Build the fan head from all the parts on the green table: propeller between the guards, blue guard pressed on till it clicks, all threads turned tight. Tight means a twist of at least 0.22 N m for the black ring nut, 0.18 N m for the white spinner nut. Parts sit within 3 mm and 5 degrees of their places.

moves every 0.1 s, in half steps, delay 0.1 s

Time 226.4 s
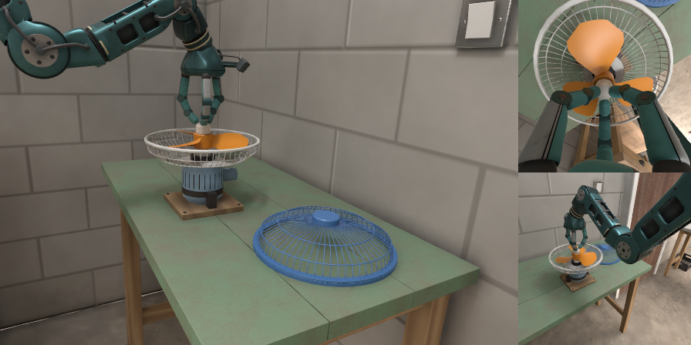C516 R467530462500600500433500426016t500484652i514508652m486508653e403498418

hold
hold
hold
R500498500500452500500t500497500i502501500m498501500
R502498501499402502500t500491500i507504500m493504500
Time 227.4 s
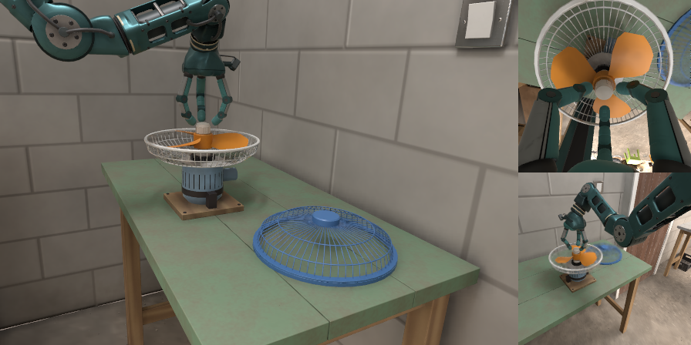C516 R467531461500600500545500410044t500470652i526515652m474515653e416488419

R501520503500472500500
R500512500
hold
hold
hold
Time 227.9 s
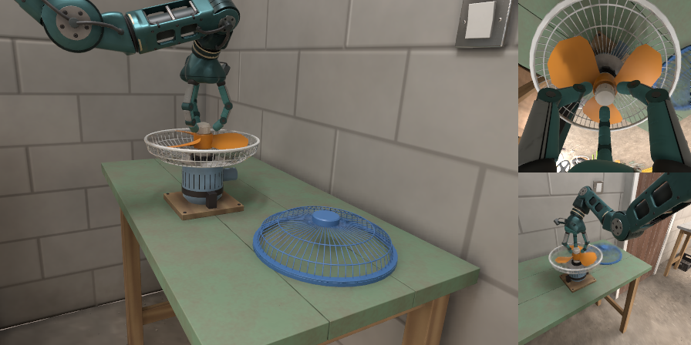C516 R467534462500600500555500417044t500470652i526515652m474515653e418487420

R500502500
hold
R500502500
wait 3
Rt500505500i496498500m505497500
hold
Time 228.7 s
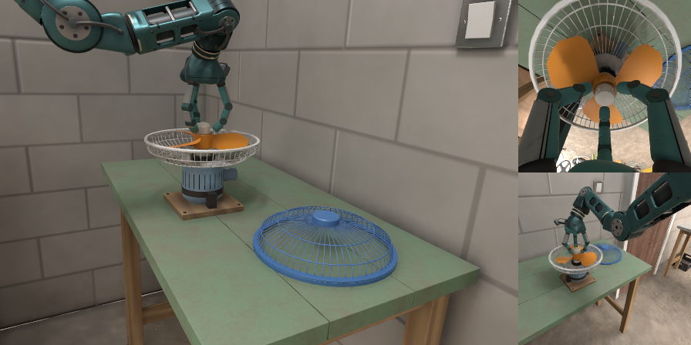C516 R467534462500600500555500417044t500470652i526515652m474515653e418487420

Rt500505500i496498500m505497500
Rt500505500i496498500m505497500
Rt500505500i496498500m505497500
Rt500505500i496498500m505497500
Rt500499500i496497500m501499499
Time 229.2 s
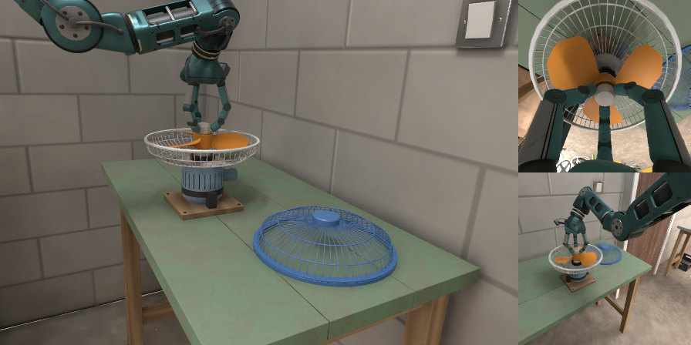C516 R467534462500600500555500417029t500478653i521512653m481511653e418487420

Rt500507497i491495496m510494495
Rt500521489i474485484m527484482
Rt500528485i468482477m534481476
R500498500500510500500
R500498500500530500500t500525486
R502498501501546498500m532482477
